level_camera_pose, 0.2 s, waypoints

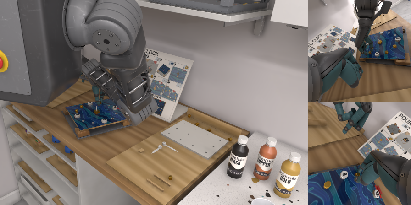R -221 576 1132, 0 100 0, 24 0 97, 6, tips 16 31 124, 16 61 125, 7 45 63, -10 43 56. L -319 511 1226, 4 100 0, -96 4 29, 0, tips 21 -44 80, 18 -47 124, 7 -44 74, -10 -40 66. Base. Camera 1522, 3 45 89, 100 -6 0
R445644533500600500524500597006t500500500i500500500m500500500r500500500 L420628556504600500404504529000t500500500i500500500m500500500r500500500 B500500500

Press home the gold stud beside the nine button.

R448641532501600500522500598018t500493500i499509500m500498506r500499505 L427628550512599497404512526000i500499501r500500501
